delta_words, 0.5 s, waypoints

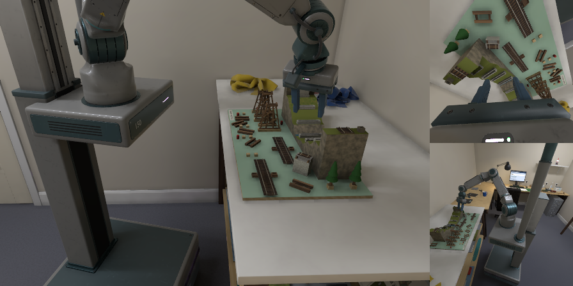R 231 276 694, 19 93 30, -85 0 53, 50. Base. Camera 440, 0 47 88, 100 0 0

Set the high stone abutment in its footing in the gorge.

R left 11 down 9 near 53 tipaway 3 cw 6 tipright 2 B500500500
